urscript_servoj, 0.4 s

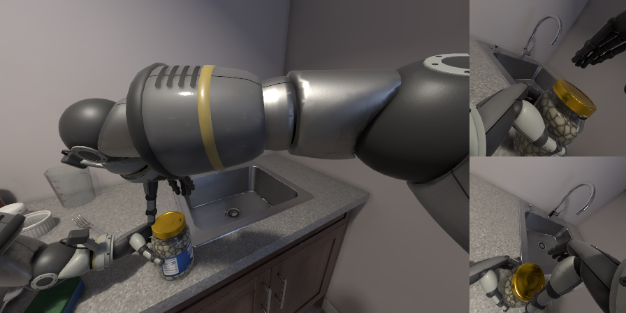R joints 141 -15 -90 88 80 -90 99, 506 250 183, 0 0 -100, 100 8 0, 81, tips 13 -10 103, 18 89 104, 3 90 105, -11 90 102, -24 88 86. L joints 20 114 -41 132 -104 -36 -96, 504 257 75, 19 -95 -25, -98 -21 2, 77, tips 9 7 103, 16 -84 106, 3 -81 105, -11 -80 102, -23 -80 90. Torso joints 169. Camera 280 28 394, 90 28 -34, 30 -95 0
servoj([2.4667, -0.2698, -1.5625, 1.5337, 1.3952, -1.5679, 1.7328]) # right
rq_move(0) # right
set_thumb([0.013, -0.010, 0.103]) # right
set_index([0.018, 0.089, 0.104]) # right
set_middle([0.003, 0.090, 0.105]) # right
set_ring([-0.011, 0.090, 0.102]) # right
set_little([-0.024, 0.088, 0.086]) # right
servoj([0.3506, 1.9827, -0.7142, 2.2981, -1.8206, -0.6317, -1.6767]) # left
rq_move(11) # left
set_thumb([0.009, 0.007, 0.103]) # left
set_index([0.016, -0.084, 0.106]) # left
set_middle([0.003, -0.081, 0.105]) # left
set_ring([-0.011, -0.080, 0.102]) # left
set_little([-0.023, -0.080, 0.090]) # left
set_torso([0.169])

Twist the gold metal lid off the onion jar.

servoj([2.4115, -0.2834, -1.6135, 1.5734, 1.3413, -1.5421, 1.7931]) # right
servoj([0.3518, 1.9883, -0.7156, 2.3006, -1.8196, -0.6353, -1.6731]) # left
rq_move(58) # left
set_thumb([0.016, -0.031, 0.102]) # left
set_index([0.017, -0.065, 0.108]) # left
set_middle([0.004, -0.068, 0.104]) # left
set_ring([-0.010, -0.075, 0.102]) # left
